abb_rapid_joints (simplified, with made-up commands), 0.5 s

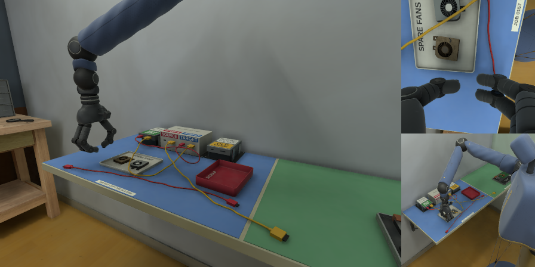R joints 98 26 -122 113 -63 -7 23, 658 -95 64, 5 -3 -100, -88 47 -6, 27, tips 0 -25 159, 15 24 160, -15 24 160. Torso joints 824. Base. Camera -88 -477 332, 97 -2 -26, -1 -100 2
MoveAbsJ [98.4,25.6,-122.1,113.3,-62.6,-6.9,22.9], v10, fine, tool0;
g_MoveTo 26.9;
Set_thumb [0.0,-25.5,158.7];
Set_index [15.2,23.6,160.1];
Set_middle [-15.2,24.2,160.0];
Set_torso [824.2];
Set_base [0.0,0.0,0.0];

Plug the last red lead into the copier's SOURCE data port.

MoveAbsJ [97.4,19.2,-122.3,112.5,-60.1,-5.1,4.4], v150, fine, tool0;
g_MoveTo 27.3;
Set_thumb [0.0,-25.4,158.7];
Set_index [15.2,23.9,160.3];
Set_middle [-15.2,24.1,159.7];
Set_torso [826.4];
Set_base [-0.1,0.0,0.0];
